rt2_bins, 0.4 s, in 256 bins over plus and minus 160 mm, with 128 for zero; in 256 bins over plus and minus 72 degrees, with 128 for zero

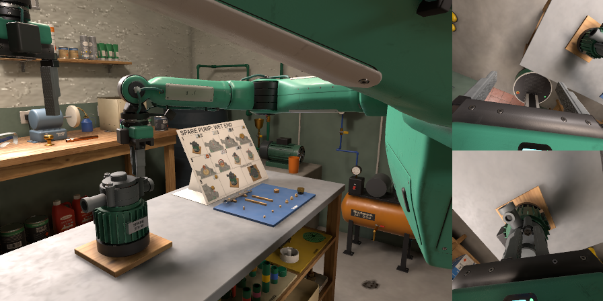R 717 -162 1037, 1 1 -100, -83 56 0, 21. L 657 193 1225, 0 0 -100, 0 -100 0, 110. Base. Camera 229 518 1265, 33 -92 -21, -94 -34 -1

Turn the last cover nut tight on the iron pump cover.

0 128 128 128 128 127 210 207 128 128 128 128 128 128 0 128 128 128
